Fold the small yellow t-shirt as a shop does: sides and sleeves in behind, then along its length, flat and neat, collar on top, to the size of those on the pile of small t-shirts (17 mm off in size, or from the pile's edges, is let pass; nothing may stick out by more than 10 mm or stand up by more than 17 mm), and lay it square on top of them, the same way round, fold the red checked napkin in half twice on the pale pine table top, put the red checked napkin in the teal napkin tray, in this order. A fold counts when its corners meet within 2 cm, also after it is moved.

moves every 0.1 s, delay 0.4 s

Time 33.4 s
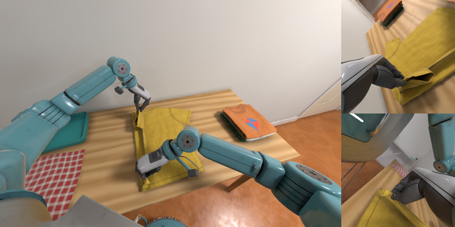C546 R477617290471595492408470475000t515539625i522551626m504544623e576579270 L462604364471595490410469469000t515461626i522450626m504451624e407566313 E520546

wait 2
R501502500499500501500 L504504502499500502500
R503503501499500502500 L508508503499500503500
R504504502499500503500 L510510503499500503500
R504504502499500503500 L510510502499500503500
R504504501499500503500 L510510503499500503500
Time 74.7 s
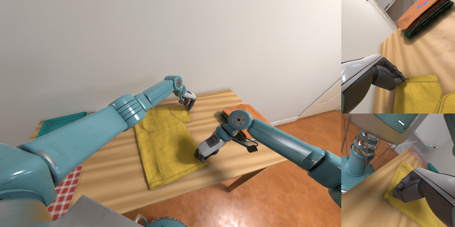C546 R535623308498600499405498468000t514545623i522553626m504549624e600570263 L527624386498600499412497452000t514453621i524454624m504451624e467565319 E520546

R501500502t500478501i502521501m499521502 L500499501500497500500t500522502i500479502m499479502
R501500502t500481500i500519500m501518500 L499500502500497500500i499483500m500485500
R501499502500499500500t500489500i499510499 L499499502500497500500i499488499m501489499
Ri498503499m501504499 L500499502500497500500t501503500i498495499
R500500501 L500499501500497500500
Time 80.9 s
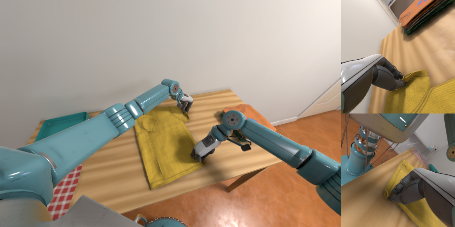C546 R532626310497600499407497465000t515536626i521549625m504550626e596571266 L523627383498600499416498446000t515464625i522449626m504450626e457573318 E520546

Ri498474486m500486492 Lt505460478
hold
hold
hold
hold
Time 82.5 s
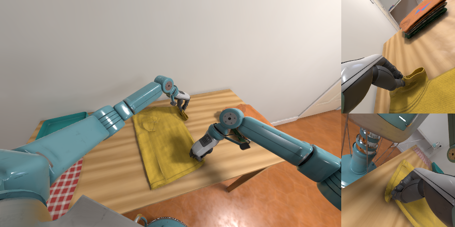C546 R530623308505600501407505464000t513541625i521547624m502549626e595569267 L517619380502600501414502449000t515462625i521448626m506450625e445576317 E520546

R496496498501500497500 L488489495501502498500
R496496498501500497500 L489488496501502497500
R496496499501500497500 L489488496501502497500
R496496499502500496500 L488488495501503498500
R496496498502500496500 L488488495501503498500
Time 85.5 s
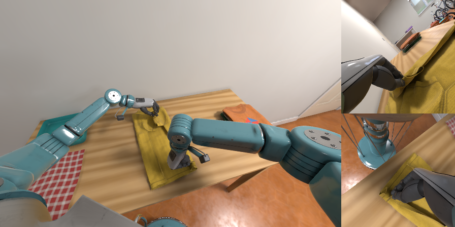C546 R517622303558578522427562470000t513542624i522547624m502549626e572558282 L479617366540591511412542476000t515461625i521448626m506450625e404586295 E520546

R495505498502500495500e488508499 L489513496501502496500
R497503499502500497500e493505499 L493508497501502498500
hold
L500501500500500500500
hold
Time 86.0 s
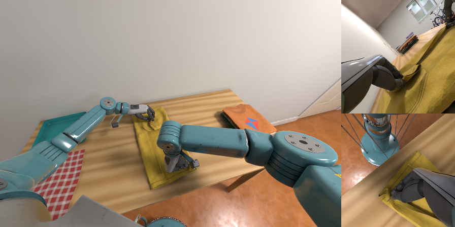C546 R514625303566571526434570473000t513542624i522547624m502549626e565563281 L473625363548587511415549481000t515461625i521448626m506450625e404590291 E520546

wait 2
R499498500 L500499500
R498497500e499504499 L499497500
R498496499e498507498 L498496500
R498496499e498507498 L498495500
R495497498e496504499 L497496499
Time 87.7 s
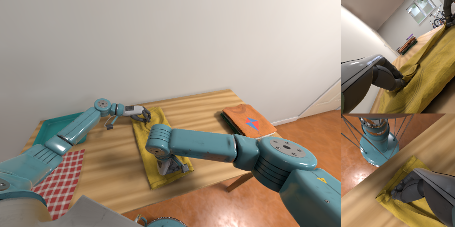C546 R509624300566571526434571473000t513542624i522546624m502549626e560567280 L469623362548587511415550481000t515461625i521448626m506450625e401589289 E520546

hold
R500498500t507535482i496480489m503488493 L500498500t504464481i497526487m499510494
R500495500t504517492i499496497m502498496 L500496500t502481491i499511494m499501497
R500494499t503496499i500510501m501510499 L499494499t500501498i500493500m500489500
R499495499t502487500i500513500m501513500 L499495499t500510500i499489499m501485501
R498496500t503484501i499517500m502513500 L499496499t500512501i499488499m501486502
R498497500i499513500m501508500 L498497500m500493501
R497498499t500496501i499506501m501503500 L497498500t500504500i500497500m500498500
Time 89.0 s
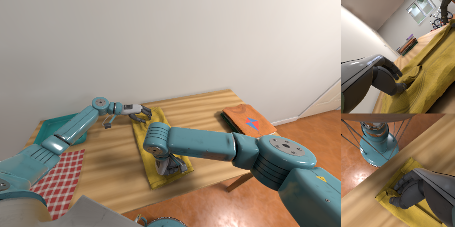C546 R507621300566571526434571474023t515528625i521566626m504565625e559565281 L467621361548587511415550481022t515472624i521435625m504435625e399588288 E520546

R494493498 L494494498
R494490499 L494490498
R495487499 L495487499
R496485499 L496485499
R498490499 L498489500
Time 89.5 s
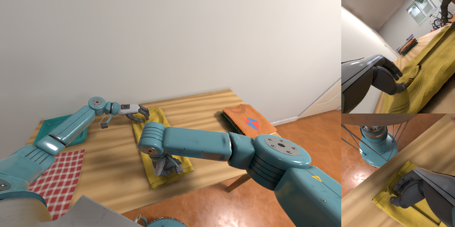C546 R504619299566571526434571473020t515529625i521564625m504565625e556565281 L464618360548587511415550481020t515471624i521435625m504436626e396586287 E520546

hold
hold
hold
B499499503
B496496512
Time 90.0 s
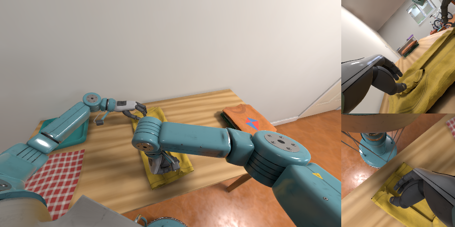C546 R503614298566571526434571474020t515529625i521564625m504565625e555563282 L463614360548587511415550481020t515471624i521435625m504436626e394584287 E520546

B492491525
B488486538
B485482550
B483479559
B481476566
B479474571
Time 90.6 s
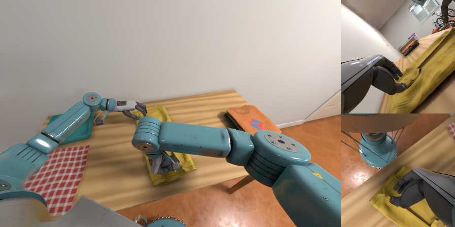C546 R503614298566571526434571474020t515529625i521564625m504565625e555563282 L463614360548587511415550481020t515471624i521435625m504436626e394584287 E520546

B478473574
B478473574
B479473571
B481475566
B483479559
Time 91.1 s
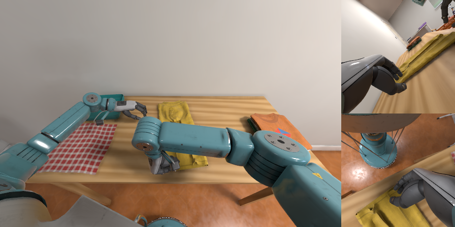C546 R503614298566571526434571474020t515529625i521564625m504565625e555563282 L463614360549587511415550481020t515471624i521435625m504436626e394584287 E520546

R500500501 B486482550
B489486539
B492491527
B496496513
hold
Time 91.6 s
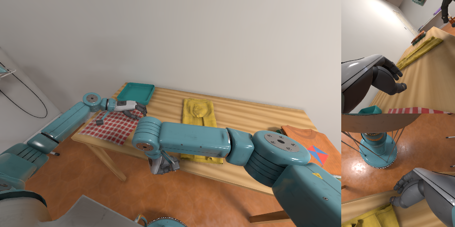C546 R503614299566571526435571474020t515529625i521564625m504565625e555563282 L463614360549587511415550481020t515471624i521435625m504436626e394584287 E520546

hold
L500500500
hold
hold
hold
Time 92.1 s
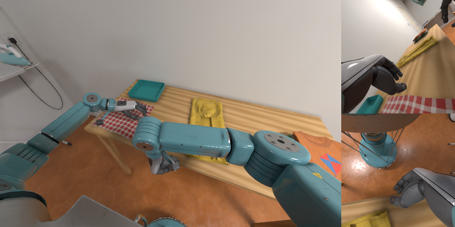C546 R503614298566571526434571474020t515529625i521564625m504565625e555563282 L463614360548587511415550481020t515471624i521435625m504436626e394584287 E520546

E497500
E479497
E452493
E430490
E426490
E446493
hold
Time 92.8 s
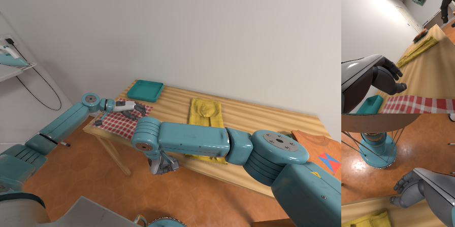C545 R500614299565571529436571471020t515529625i521564625m504565625e553563284 L457614358548587513416550477020t515471624i521435625m504436626e392584282 E517545

hold
hold
hold
hold
hold
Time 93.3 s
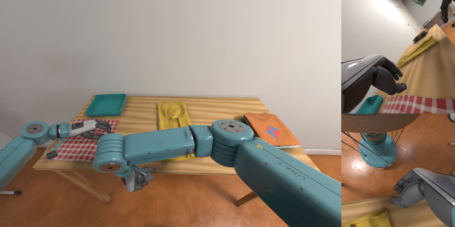C543 R481615295553571546447571453020t515529625i521564625m504565625e535563297 L422614339542587526426550454020t515471624i521435625m504436626e382585248 E500543

R506498504499507501500t500498500i500502500m500502500 L507498498498497500500t500502500i500499500m500498500
R512496509497514503500t500492500i500507500m500507500e517496507 L514497496495495501500t500507500i500493500m500493500
R516496511496517504500t500487500i500513500m500513500e522492510 L518497495494494501500t500513500i500488500m500487500
R516496511496518504500t500483500i500516500m500516500e523494508 L517497496494494501500t500516500i500484500m500484500
R516496510496518504500t500482500i500518500m500518500e523499506 L517497496494494501500t500518500i500483500m500482500
R516495511496517504500i500513500e523496506 L517496496494494501500t500514500i500487500m500487500
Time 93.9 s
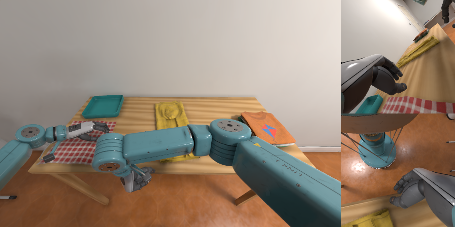C543 R483614296556573540442569457025t515527625i521567625m504567625e538563298 L424614338540588525428548449025t515473625i521434625m504433626e381584246 E500543

R516496511496517504500t500492500e523492507 L517496495494494500500
R516496511496517503500e524494505 L516496496494493500500
R516496510496517503500m500501500e524499503 L517497496494493501500
R516495511497518504500 L517496496494494501500
R517496511497518504500 L517497496493494500500
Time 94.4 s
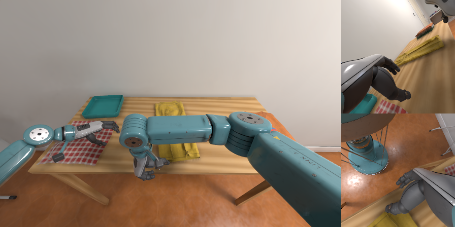C543 R491612301559579516426561473068t515506625i521589625m504588625e550560302 L433612335536591520434540437068t515495625i521412625m504412626e378581244 E500543

R517496511496517503500 L517497496493494500500
R516496510496517503500 L517497496494494501500
R516496510496517504500 L517497495494494501500
R517497510496517504500 L517496495494494501500
R517497511496517504500 L517496496493493501500
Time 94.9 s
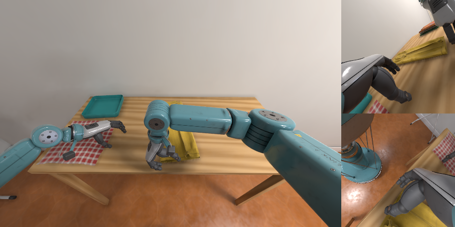C543 R500610306555583493417555495070t515504625i521589625m504589625e563560303 L442610333533593513442531425070t515496625i521411625m504411626e378579247 E500543

R517496511496517503500 L517496496494493500500
R518496510496517503500 L517497496494494500500
R517496510497518504500 L517497496494494501500
R517497510497517504500 L517497496494494501500
R514500507498516504500 L517500495494493499500
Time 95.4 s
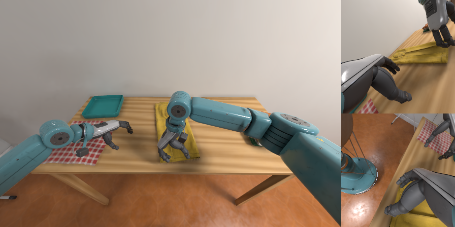C543 R508608310544585471415550518070t515504625i521589625m504589625e576562300 L450609330530595506451521416070t515496625i521411625m504411626e381582251 E500543

R510503505500516505500 L517503495495493498500
R509504504502516506500 L518505495495493497500
R509504504502515506500 L518504495496493497500
R509505504502515506500 L518504495496492497500
R508505504502515506500 L517504495496492497500
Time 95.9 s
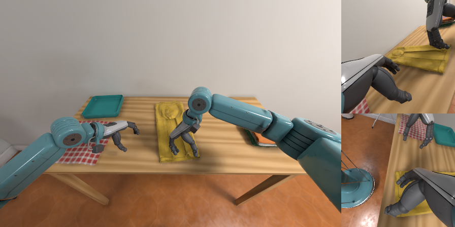C543 R515607314525586456420544541070t515504625i521589625m504589625e587564296 L459608328531595500461512409070t515496625i521411625m504411626e387587255 E500543

R508504504502515506500 L517505495495493497500
R509505504502515506500 L517504495496493497500
R509505504502516506500 L518504496496492497500
R509505503502516506500 L518505495496492497500
R509505503502515506500 L517505495495493497500
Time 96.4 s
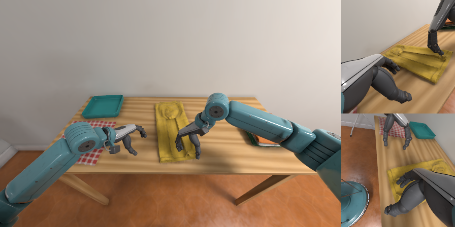C543 R519610316503590456431534564070t515504625i521589625m504589625e598567289 L469611325536593497475506403070t515496625i521411625m504411626e395594257 E500543

R508505503502515506500 L517505495495493498500
R508505503501515506500 L518504495496493498500
R509505503502515506500 L518504495496492497500
R509505503502516506500 L517504495496492497500
R508505503502516506500 L517504495496493497500
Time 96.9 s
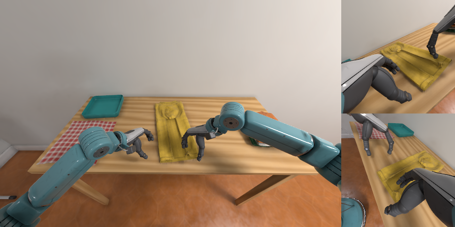C543 R522612318482590461449525582070t515504625i521589625m504589625e607570280 L478613323542591494488499401070t515496625i521411625m504411626e404600258 E500543

R508505503502515506500 L518504495496493497500
R508505503502515505500 L518505495495493497500
R508505502501515505500 L517505495495492497500
R507504502501514506500 L516504495496493497500
R505504501501509504500 L510503497498496498500
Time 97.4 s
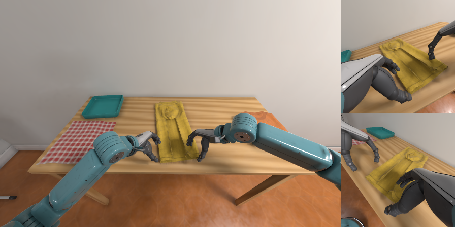C543 R526615320462588472471517594070t515504625i521589625m504589625e614573271 L488615320547588494502492400070t515496625i521411625m504411626e414605258 E500543

L504501499
R500500500
L500500500500500500500
hold
R500503500 L500502500
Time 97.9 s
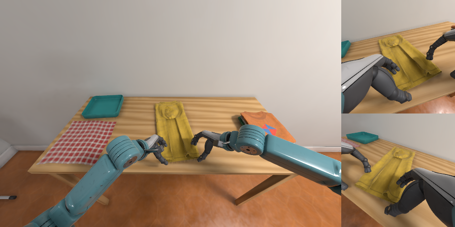C543 R528617321451586482489514598070t515504625i521589625m504589625e616575265 L494617318551586494511486402070t515496625i521411625m504411626e421607257 E500543

R500507500 L500506500
R500510500 L500509500
R500510500 L500511500
R500511500500501500500 L500511500
R500511500 L500511500
R500509500 L500508500
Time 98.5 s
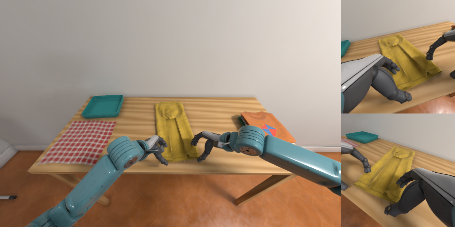C543 R529618321452586482488514598070t515504625i521589625m504589625e616576265 L494618318551586494511486402070t515496625i521411625m504411626e421608256 E500543

hold
hold
hold
hold
L500501500
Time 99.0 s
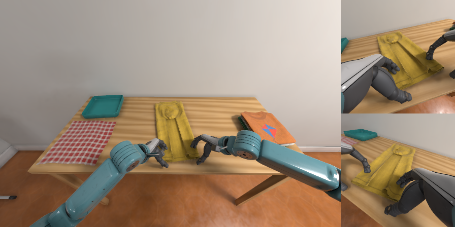C543 R529623321451586482489514598070t515504625i521589625m504589625e616578264 L494623318551586494511486402070t515496625i521411625m504411626e420608254 E500543

R499501500
hold
L501501500
hold
L501501500
hold
Rm500501500
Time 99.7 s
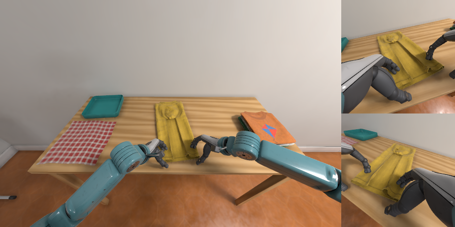C543 R528623321451586483489514598070t515504625i521589625m504589625e615578264 L494623318551586494511486402070t515496625i521411625m504411626e420608253 E500543

hold
Lm500500499
hold
R499500498 L499500498
R498500496m499500500 L498500497m500499500
R497500493500501500500 L496500495500501500500
R496500491 L496500493
R495500490500501500500 L495500491500501500500
R495500489500502500500m500500501 L495500491500502500500m500501501
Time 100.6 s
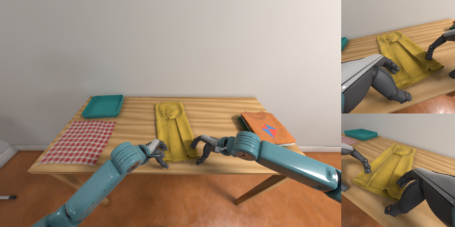C543 R528623321451586483489514598071t515504625i521589625m504590625e615578264 L494624317551586494511486402070t515496625i521411625m504411625e420609253 E500543

R494501488 L494501490
R493500487500502500500 L494500489499502500500
R494500486 L494500489499502500500
R494500486500502500500m500499500 L494500489500502500500
R494501487 L494501490500502500500
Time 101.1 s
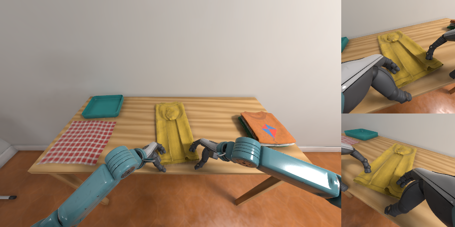C543 R526624315451586484492514599071t515504625i521589625m504590626e615580262 L492624313551586493508487401071t515496625i521411625m504410626e416608249 E500543

R493501487499502500500m501499499 L494500490500502500500
R493500487m501499499 L493501489500502500500
R493500487500502500500 L493500489500502500500m500501499
R494500487500502500500m500499500 L493500489
R494500487500502500500 L494500490500502500500m499501499
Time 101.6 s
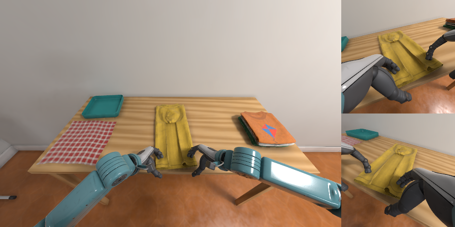C543 R522624308451586486495514599071t515504625i521589625m504590626e614583259 L488624307551586490505486401070t515496625i521411625m504410626e412608245 E500543

R494500487m499500500 L494500490
R494500488500501500500 L495500490499502500500m500499501
R495500490500502500500 L495500491
R496500491 L495501493500502500500
R496500492500501500500e498501499 L496501494
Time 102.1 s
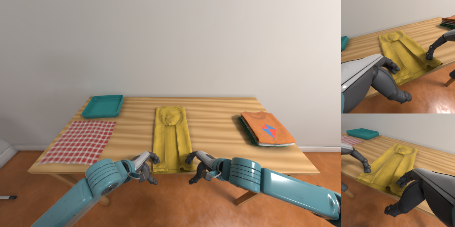C543 R519623302450586487499514599070t515504625i521589625m504589625e612587257 L485623302550586489501487401070t515496625i521411625m504411625e406606240 E500543

R497500493m501500500 L497500495
R498500496
Lm500501499
hold
hold
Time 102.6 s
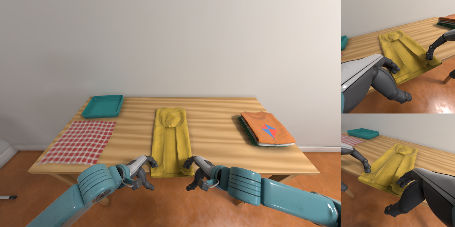C543 R517624297450586489501514599070t515504625i521589625m504589625e611589256 L483624298550586488499486401071t515496625i521411625m504410626e403605238 E500543

hold
R500501500 L500501500m499501500
R500502500 L500503500
L500503499
Rm499500500 L501502499
Lm500500501
R500501500 L500502500
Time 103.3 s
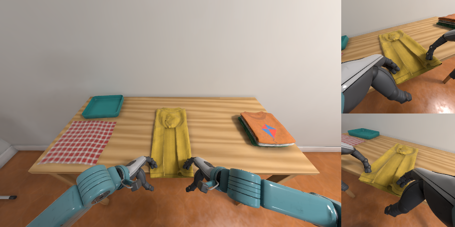C543 R517624297450586489501514599070t515504625i521589625m505589625e610589256 L483624298550586488499486401070t515496625i521411625m504411625e403605237 E500543

R500501499 L500502499
R500501498 L500501497
R500501497m500500501 L500501496m499499501
R500501497 L500502496
R500500497 L500502496
R500501497 L500501495m499501500
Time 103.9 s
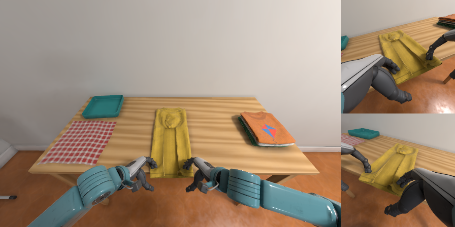C543 R517624297450586489501513599071t515504625i521589625m504590625e610590256 L483624298550586488499487401070t515496625i521411625m504411625e403605237 E500543

R500501497 L500501495
R500501496m499498500 L500502495
hold
Lm499502500
hold
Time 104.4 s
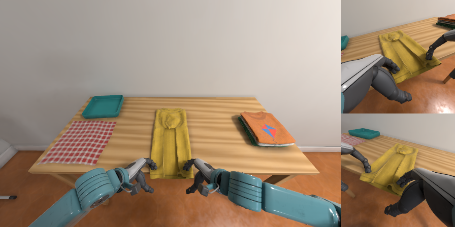C543 R517624295450586489501513599071t515504625i521589625m504590626e611590255 L483624296550586488499487401071t515496625i521411625m504410626e402605235 E500543

hold
R499500499m500499500
hold
Le506505496
L500501499e518511486
Le528514478
Rm499501500 Le534514476
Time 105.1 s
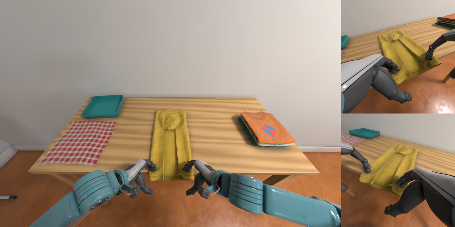C543 R517624294450586489501513599070t515504625i521589625m504589625e611590254 L483624295550586488499487401070t515496625i521411625m504411625e402604235 E500543

Le537512477
Le539510478
Le541508479
Lm500499500e543506481
Ri500497500m500498500 Lt500499500i500502500m500502500e541503484
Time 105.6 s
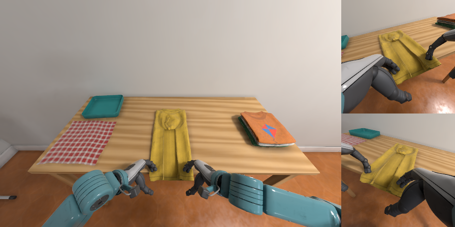C543 R516624294450586489501514599070t515504625i521589625m504589625e610590255 L482624295550586488499487401070t515496625i521411625m504411625e416610225 E500543

R501494500503501500500t500506500i500495500m501495500 L501495500502500501500t500496500i500505500m500505500
R502489500507501500500t500508500i500495500 L501490499506500501500e495498497
R502492500511500500500t500503500i500495500m500495500 L501491499511500500500t500496500i500505500m500505500e477495491
R501499500515500500500t500503500i500496500m500496500 L500498499515500500500t500496500m500504500e477491479
R501502499517500500500t500501500i500499500m500499500 L501502498517500500500t500496500
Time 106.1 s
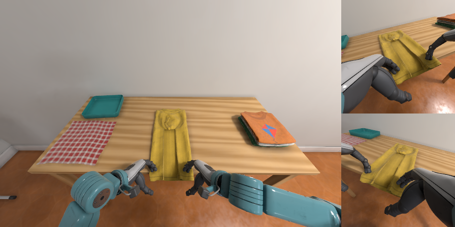C543 R516624294450586489501513599069t515504625i521588625m504588625e611590254 L482624295550586488499487401069t515496625i521412625m504411625e434613216 E500543

R501502498518500500500t501512499i500493500m500497499 L502503498518500500500t500496500i500501500
R501502498517500500500t500502500i500499500m500499500 L501503499518500499500t500495500i500504500m500502500e497487467
R501503498517500500500t500507500i500494500m500497500 L500503499517500499500t500499500i500501500m501500500
R502504499518500500500t499496500i500503500m500501500 L500503499517500500500m501500500
R502504499518500500500t500497500m500501500 L501504498518500500500t500501500m500499500
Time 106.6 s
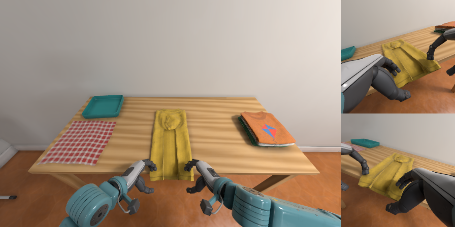C543 R517622295450586510501489599056t515511625i521582625m504582625e612592246 L483622295549587508499510401057t515490625i521418625m504418625e425609205 E500543

R501505499518501500500e499503483 L501505498518500500500
R501506499518501500500e497504485 L500506499518500499500
R501507499518500500500 L500507500518500499500
R501507500518500500500 L500507500518500500500
R501507500518500500500 L501507499518500500500
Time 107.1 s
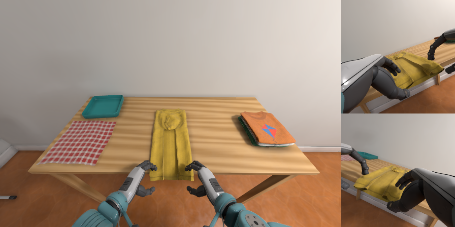C543 R518623295450579536501459591052t515514625i521581625m504581625e612593235 L483624295550579535499541409054t515488625i521419625m504419625e424602192 E500543

R501508499518500500500 L501508499518500500500
R500508499518500500500 L501508500518500499500
R500507501518500500500 L500507501518500499500
R500505507512500500500 L500505507512500500500
R500502514 L500502514
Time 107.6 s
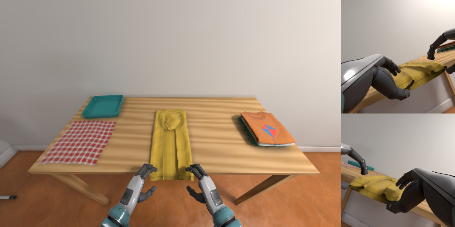C543 R519627295451563560501432573054t515513625i521581625m504581625e610596229 L483627296550564558499568427054t515488625i521419625m504418625e427600187 E500543

R500501518 L500501518
R500501518 L500501518
R500500512 L500501512
R501500505
hold
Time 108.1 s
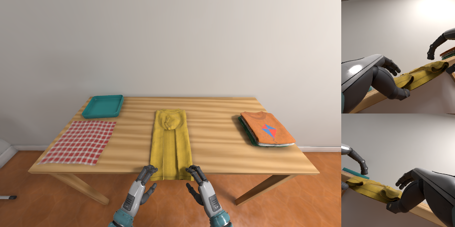C543 R519629299451550571501418558054t515513625i521581625m504581625e606599231 L484629300550551570499582442054t515488625i521419625m504418625e430603192 E500543

hold
hold
hold
Rt500495500i500505500m500505500 Lt500505500i500495500m500495500
R500501500t500489500i500510500m500510500 L500501500t500511500i500489500m500490500
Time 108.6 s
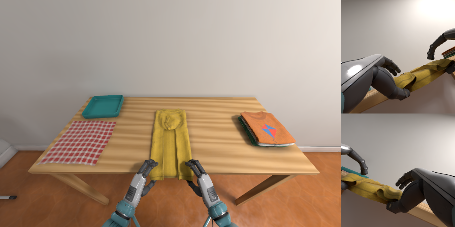C543 R519629303451550571501419558054t515513625i521581625m504581625e606599233 L484629304550551570499581442054t515488625i521419625m504418625e430605195 E500543

R500502500t500485500i500514500m500514500 Lt500514500i500486500m500486500
R500502500501499499500 L500501500
R500502500 L500501500501500499500
L500502501i500498500
R500501500
R501502500 L499502500
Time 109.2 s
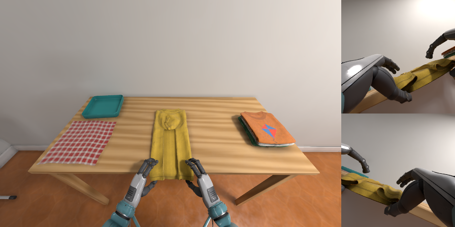C543 R519630303451550571501418558081t515499625i521595626m504594625e606599233 L484630304550551570499581442081t515501625i521406626m504405625e430605195 E500543

hold
R501502500 L500502500
hold
R500502500 L500501500
hold
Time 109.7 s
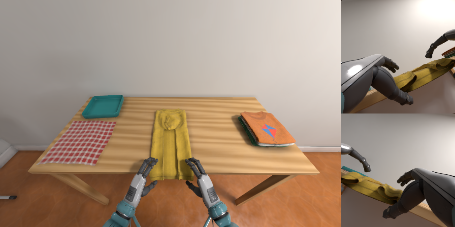C543 R519630303450550571500418557084t515497625i521596625m504596625e606599233 L483630304551550570500582442084t515503625i521403626m504404625e431605195 E500543

hold
hold
R500501501 L500502501
R500501503 L500503502
R500501505 L500502505
R500500507 L500501507
